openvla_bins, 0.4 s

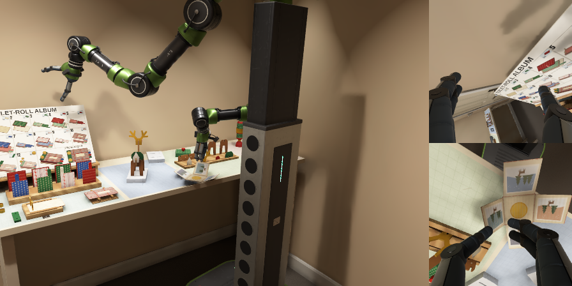R -68 74 1758, -10 95 29, -35 24 -91, 26, tips 0 -22 145, 12 21 146, -12 21 146. L -732 -269 1574, -82 42 39, 48 87 7, 126, tips 0 75 145, 12 -74 147, -12 -74 147. Base. Camera 641, 4 -96 -27

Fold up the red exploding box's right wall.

134 142 151 128 128 128 34 128 132 128 128 125 128 128 125 128 128 128 128 128 128 128 255 128 128 128 128 128 128 128 128 128 128 128 128
